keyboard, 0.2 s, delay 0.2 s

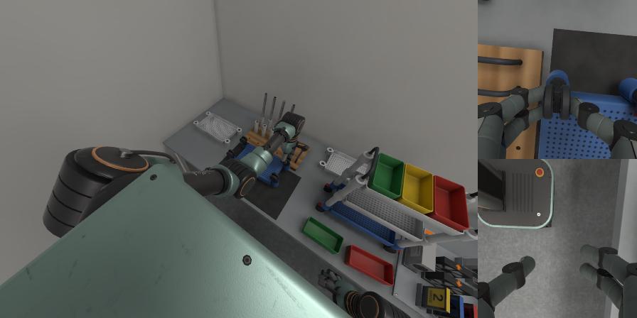R 278 693 -54, -11 99 13, 53 -5 85, 49, tips 0 -33 145, 12 33 146, -12 33 146. L 239 654 458, 14 99 -3, -56 5 -83, 21, tips 0 19 144, 12 -19 146, -12 -19 146. Base. Head 37 55. Camera 768, 0 82 57, 100 0 0

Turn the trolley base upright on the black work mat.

L> a23 r34 w6 k2 l7 x15
